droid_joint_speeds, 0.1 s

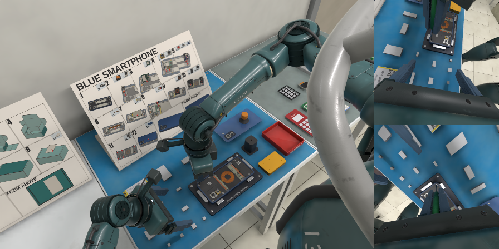R joints 87 32 -105 109 -98 74 -154, 405 -99 884, 1 1 -100, 79 -62 0, 12. L joints 50 33 -68 98 89 -65 -52, 401 8 866, -16 -62 -76, -97 25 0, 100. Torso joints 416. Base. Camera 151 191 1525, 46 -48 -75, -77 -64 -7

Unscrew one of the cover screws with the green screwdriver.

[0.02, 0.00, 0.02, 0.01, 0.01, 0.00, -0.17, 1.00, 0.00, 0.00, 0.00, 0.00, 0.00, 0.00, 0.00, 0.09, 0.000, 0.000, 0.000, 0.00]
